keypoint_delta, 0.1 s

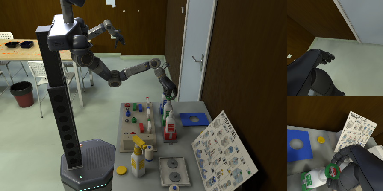R 169 761 1203, 0 100 0, 76 0 -65, 37, tips 15 20 124, 24 71 125, 6 72 125, -10 42 60, -21 40 55. L -218 673 1932, 0 100 0, -59 0 -81, 96, tips 15 12 123, 21 -106 124, 4 -106 125, -13 -107 122, -28 -104 102. Base. Camera 986, 0 53 85, 100 0 0

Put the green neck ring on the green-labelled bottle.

R498516500514500490491499510t500505500i500497499m500497499r500500500l500500500 L500500500500500500500500500 B500500500
